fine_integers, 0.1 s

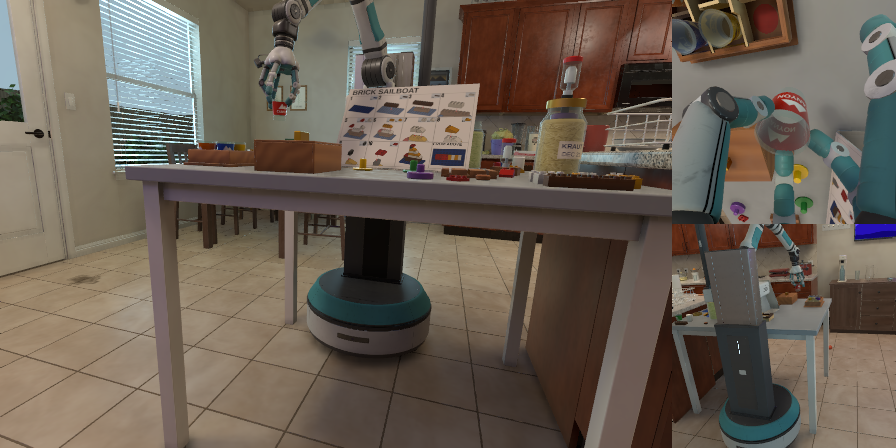R 578 -201 1040, 12 -3 -99, -43 90 -8, 41, tips 0 -27 147, 89 -29 145, 16 23 146, -18 25 147, -89 -29 145. Base. Camera 1585 298 888, -94 -28 -21, -30 95 3
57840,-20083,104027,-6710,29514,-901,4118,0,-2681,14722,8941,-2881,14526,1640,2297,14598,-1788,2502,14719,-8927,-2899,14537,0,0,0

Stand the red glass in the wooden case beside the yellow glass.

59746,-25094,100623,-3291,29960,-899,2652,0,-1698,14306,8936,-2869,14533,1149,1789,14395,-1193,1531,14300,-8915,-2902,14545,-25,-9,0
